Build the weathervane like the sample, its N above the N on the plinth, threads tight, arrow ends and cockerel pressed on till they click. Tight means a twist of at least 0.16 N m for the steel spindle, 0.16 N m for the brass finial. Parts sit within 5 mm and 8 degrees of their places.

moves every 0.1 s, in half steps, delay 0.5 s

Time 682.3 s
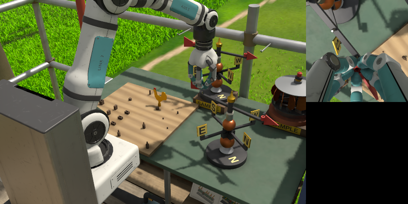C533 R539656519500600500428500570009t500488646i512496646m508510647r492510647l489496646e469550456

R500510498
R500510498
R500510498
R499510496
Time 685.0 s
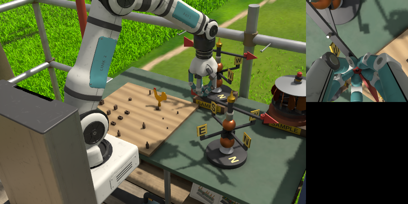C533 R539664520500600500429500570008t500488645i511497645m508510646r493510646l489496645e472552459

R500494498
hold
hold
R500498498
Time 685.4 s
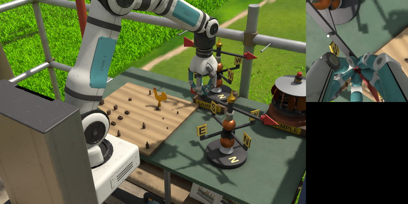C533 R539661519499600500428500570008t500488646i512496646m508509646r493509646l489496646e471552458

hold
R497498496
hold
R500498498
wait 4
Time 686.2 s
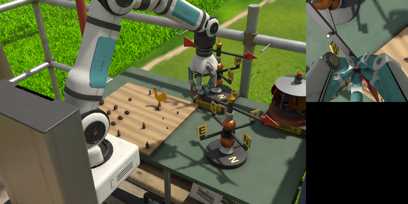C533 R539661519499600500428500570008t500488646i512496646m508509646r493509646l489496646e471551457

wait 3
Rt500513492i483506489m488486489r511485489l517505489
Rt500505497i493503496m495495496r504494496l507502496
Rt500499500i501500500m500501500r500501500l499500500
hold
R500500498t500499500m500501500r500500499
Ri500500499m500500499r500500499l500500499
Rt500498499i502499499m501502499r499502499l498499499
Rt500493500i507498500m504506500r496507500l494498500
Rt500492500i508497500m505509500r494509500l491497500
Ri506498501m504506501r496506501l493498501
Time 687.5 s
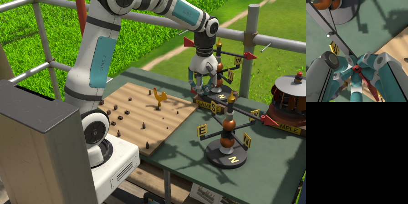C533 R539661519499600500428500570013t500485647i513496646m509511647r491511647l487495646e471552458

Rm501503501
hold
Rr501500500
Ri501500500
hold
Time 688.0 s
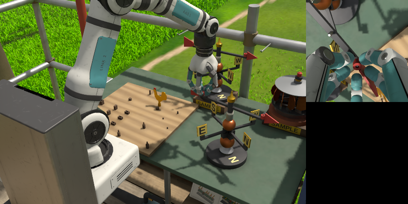C533 R539661519499600500428500570027t500478646i519494646m513517646r487517646l481493646e471552458

hold
R499482496
R499464496
R500462498
R498472498
R500486498
hold
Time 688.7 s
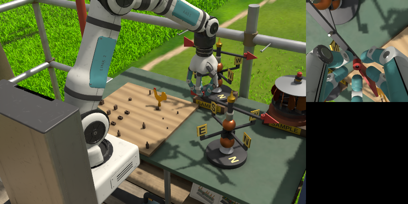C533 R539661519499600500428500570030t500477646i522493646m513519647r487519647l479493646e471552458

hold
hold
Ri501500501l499500501
Rt500490504i513496504m506508503r494508503l486496504
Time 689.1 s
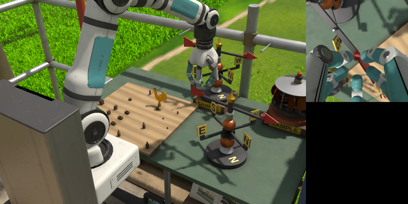C533 R539654519500600500428500570030t500477646i522493646m513519647r487519647l479493646e469550456

Rt500469507i540487506m519525506r481525506l456486506
Rt500450504i573476493m531543503r469543503l436479498
Rt500449498i572476482m533545497r467545497l428477482
Rt500463493i548484481m523532493r477532493l452484480
Rr488516494l475492485
Ri512496490l490497492
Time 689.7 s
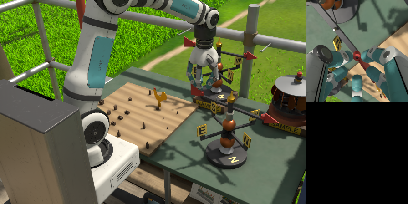C533 R539654519499600500428500570034t500475647i525492648m514520648r486520648l476492648e469550456

Rl492497493
Rt500499500l494498495
hold
R498498498t500505500m499498500r501498500
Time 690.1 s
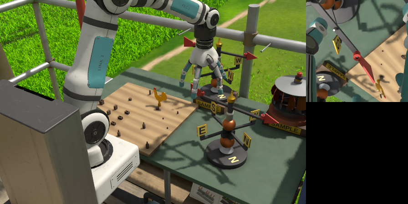C533 R539654519499600500428500570149t500417650i601467639m548567650r451567649l401468640e469550456

R498494498t500509500m496495500r503496500
R500490498t500511500m495493500r505493500
R500486498t500510500m494492500r506492500
R498482500500502500500t500508500m494492500r506492500
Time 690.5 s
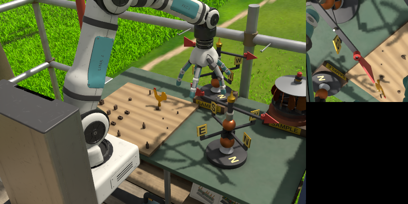C533 R539654519499600500428500570158t500410646i612464630m553573646r447572647l389464630e469550456

R496478503500504500500t500506500m494491500r506492500
R493476507500508500500t500504500m494491500r507491500
R489478515500512500500t500505500m493491500r507491500
R486482521500514500500t500506500m493491500r507491500
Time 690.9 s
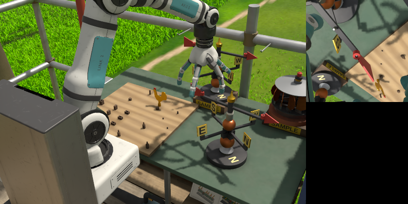C533 R539653519499600500428500570150t500419647i613463629m549568647r450568647l387463629e469550455

R481488526500518500500t500507500m493491500r507491500
R478492531502522500500t500507500m493491500r507491500
R475496536502526500500t500508500m493491500r507491500
R474500540500528500500t500508500m493490500r507490500
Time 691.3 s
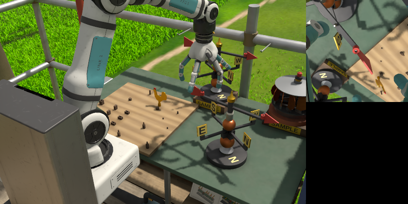C533 R538648521500600500432500573124t500428647i613463629m541556647r459556647l387463629e467550455

R474506542500528500500t500508500m493490500r507490500
R474508542500530500500t500508500m493490500r507490500
R474510540500530500500t500509500m493490500r507490500
R474512540502528500500t500510500m493490500r507491500
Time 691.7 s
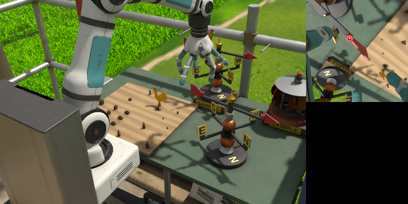C533 R534646528500600500443500582100t500437647i613463629m533545647r467545647l387463629e466550457

R473514538502528500500t500511500m493490500r507491500
R473516538500528502500t500511500m493491500r507490500
R474516540500526502500t500511500m493491500r507490500
R476516540502526500500t500511500m493491500r507490500
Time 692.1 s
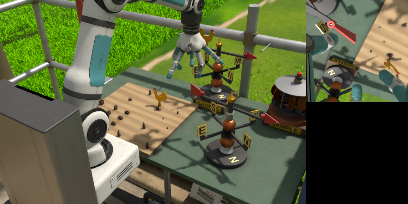C533 R528647537500600499463501593075t500447647i613463629m524534647r476534647l387463629e466551462

R475520538502528500500t500511499m497495499r504495499
R475520536500528500500t500511499m497496499r503496499
R475520536500526500500t500511500
R477522535502526500500t500500499r501498499
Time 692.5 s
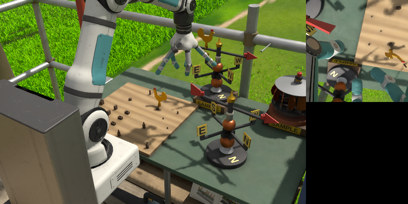C533 R522650547500600500484500599048t500461647i613463629m516523647r484523647l387463629e467554467

R477522535502526500500t500504497i497501503m496494497r504494497l502501502
R477524535500524500500t500502500i501500500m500499500r500499500l500501500
R477526535500524500500t500502502i501500500m501501501r499501501l500500499
R477526535502526500500t500501502l499499499
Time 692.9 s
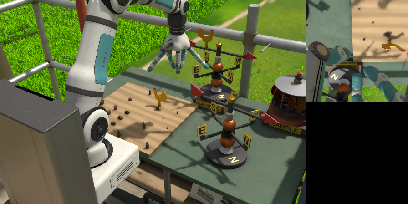C533 R516655555500600499505501600027t500474646i613463629m511516646r489516647l387463629e467556473

R479526535502524500500m500501500r500501500l499499499
R478528533500524502500t500507496i498501502m496495497r503495497l502501502
R478530531500524502500t500502500i501500499m500501500r500501500l501500501
R480530531502522500500t500503499m499499500r501499500
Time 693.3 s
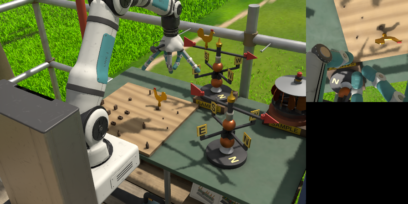C533 R511660564500600499524500597019t500479645i612463629m509513645r491513645l388464630e467560479

R480530531502522500500t500506497i499500500m497496497r503496497l500500499
R481532528500520500500t500513493i496501503m493490494r507490494l504502503
R484532524500518500500t500498502i504499496m502502502r498503502l498500498
R484532522502516500500i507498493
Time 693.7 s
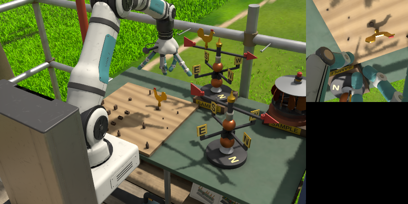C533 R506666572500600499542501591016t500482645i611464631m509512645r491512645l390464631e467565486

R487528517502514500500
R491526514502512500500i504498496r498503501
R492526510500510500500i504498496
R493524507500508500500
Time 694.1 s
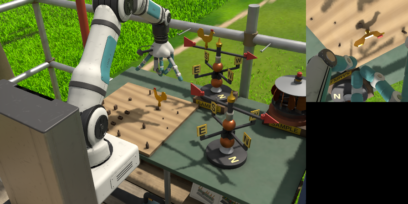C533 R502673579500600499554500584006t500489642i607465634m507509643r493509643l391464632e467569491

R495522505
R496518503502502500500
R498514500
R500512498500502500500
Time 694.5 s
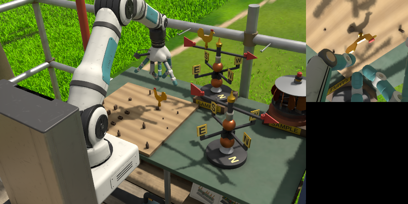C533 R499679583500600500563500577019t500483646i610465632m510513647r490514647l388464629e466573495

R499508496
R499506496
hold
hold
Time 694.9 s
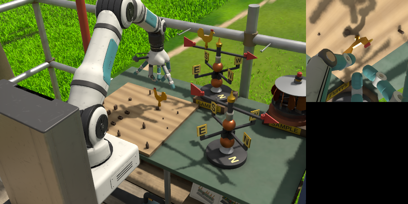C533 R498685585501600500567500575019t500482647i612464630m510514647r489515646l387464629e466576498

R502498498
hold
R501500496
R501510496
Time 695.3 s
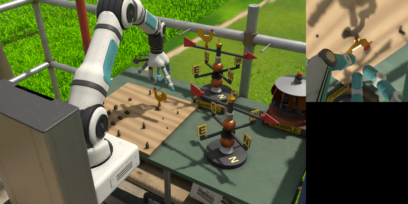C533 R498687585501600500567500574019t500482647i612464630m510514647r489515646l387464629e467577498

R502524498
R502540498
R502552498
R499558496
R499558496
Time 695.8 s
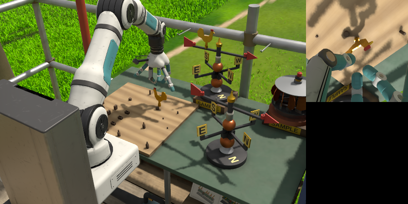C533 R498688585501600500567500574019t500482647i612463630m510514647r489515646l387464629e467577499

R499548496
R502538498
R502526498
R502518498
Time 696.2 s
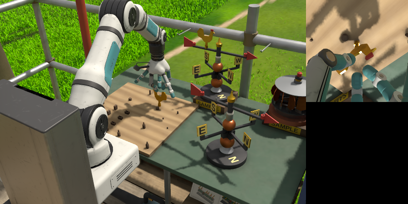C533 R498697585500600500567500574019t500482647i612463630m510514647r489515646l387464629e468581501

R499508496
hold
hold
hold
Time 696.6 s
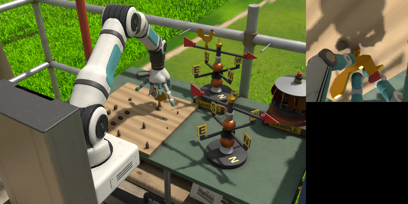C533 R498708585500600500567500574019t500482647i612463630m510514647r489515646l387464629e469587505

Rt500502500i501500499m498498500r501499500
Rt500505500m497496500r503496500
Rt500505500m496495500
Rt500505500m496495500r503496500
Rt500505500m496495499r503496500
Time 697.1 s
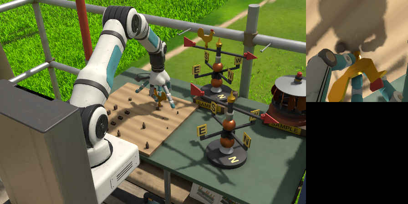C533 R498709585501600500567500574019t500482647i612464630m510514647r489515646l387464629e469587505

Rt500505500m496494501r503496500
Rt500505500m495494502r504495500
Rt500500499m498497500r505494501
Rt500504498m496495496r503497498
Rt500508495i500500499m494493493r505495494l503501503
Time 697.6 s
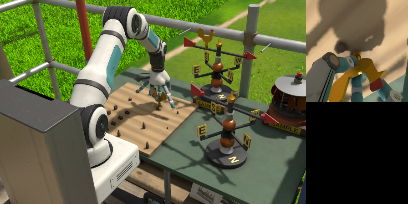C533 R498709585501600500567500574008t500488647i610464631m507509648r492511647l387464629e469587505

Rt500512493i497501503m491490492r506493492l506502505
Ri494502505
Ri494502505l506502505
Ri495502504m493490493r507492494l506502505
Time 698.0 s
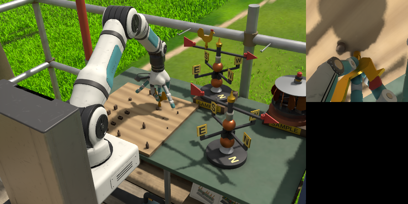C533 R498709585501600500567500574004t500490648i610464631m506507651r493508649l387464629e469587505

Rt500509495i495502503l506502505
Ri497501502l506502504
Ri497501502l506502504
R500496498i495502503l507502504
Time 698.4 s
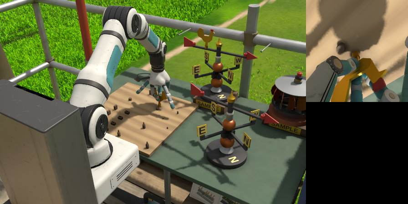C533 R498709585501600500567500574002t500492646i606466636m505507649r493508647l393465634e469587505

R500482498i495501503l507502504
R501466496
R499456486500508502500i497501502l505502503
R498448472500520502500
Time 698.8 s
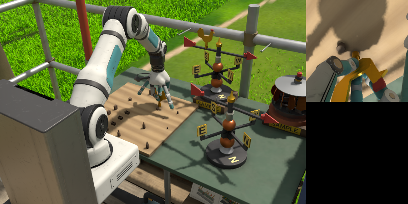C533 R498709585501600500567500574002t500492646i600468640m505506649r493508647l399467639e469587505

R497438447500540500500
R497428425500558500500
R502424410500572500500
R509424404500580500500
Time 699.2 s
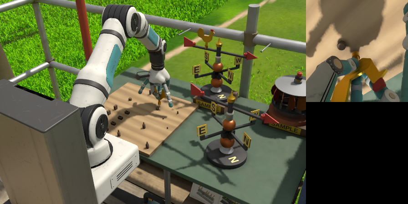C533 R498706585501600500567500574002t500492646i596469642m505506649r493508647l406470643e469585504

R516428407498582500500
R520430410498582500500i501500499r508492494
R527434415498582500500
R532436418500582500500
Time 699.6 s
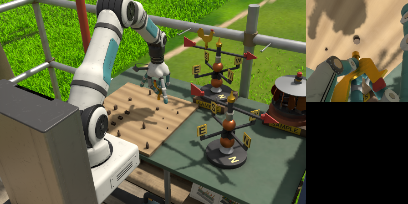C533 R497693575500600500585500552002t500492646i594470644m505506649r493508647l409471645e467572494

R535440421500584500500i498500501
R539442423498584500500
R544444428498582500500
R549446431500582500500
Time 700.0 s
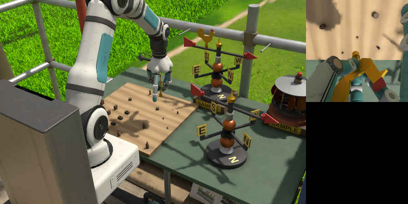C533 R501675553500600500599500487002t500492646i594470644m506506649r493508647l410471645e463555473

R554448434500582500500
R558450437498582500500
R563452440498582500500
R568456441500582500500
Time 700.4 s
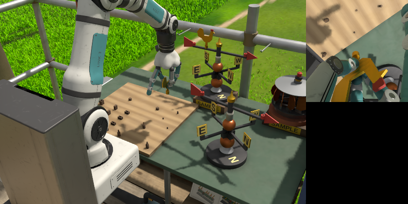C533 R508664539500600500577500437002t500492646i593470644m506506649r494508647l410471645e461550462

R573462446500582500500
R578468451498580500500m494490494r509492493
R577480460498574498500
R570492465500564498500
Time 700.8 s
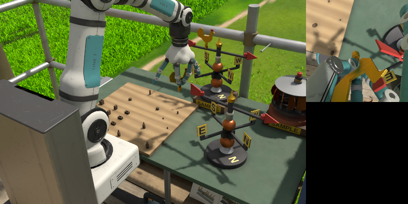C533 R520653525500600500526500403002t500492646i592470644m506506649r494508647l410471645e460547452

R556508474500550498500m493489493r508492493
R541524483500534500500
R523530491500518500500
R507526496
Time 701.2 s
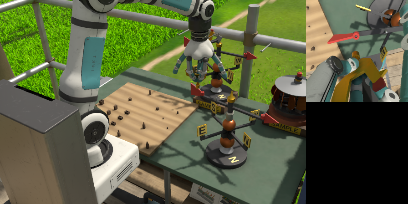C533 R538644512499600500458500409002t500492646i592470644m506506649r494508647l410471645e464548450

R498514498
hold
hold
hold
